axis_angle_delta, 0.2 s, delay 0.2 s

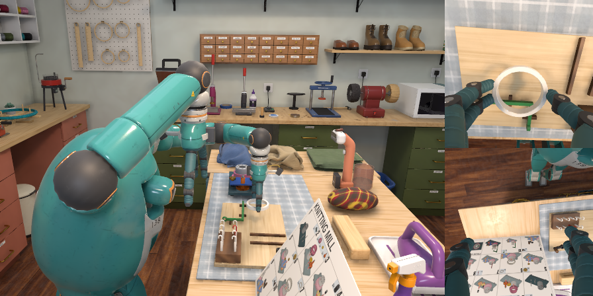R 307 -258 1218, 0 0 -100, 0 100 0, 126, tips 0 -75 146, 12 74 147, -12 74 147. L 458 178 970, 1 0 -100, 5 -100 1, 72, tips 0 47 145, 12 -42 147, -12 -42 147. Base. Camera 435 -989 1540, -9 95 -30, 100 9 1

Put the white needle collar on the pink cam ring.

right position: 0.0 0.1 0.0
left position: -1.8 9.5 1.8; rotation: 0.03 1.00 -0.01 0.2; gripper: 5.7; thumb: 0.0 -1.6 -0.1; index: 0.0 1.4 -0.2; middle: 0.0 1.1 -0.1
base: 0.0 0.0 0.0
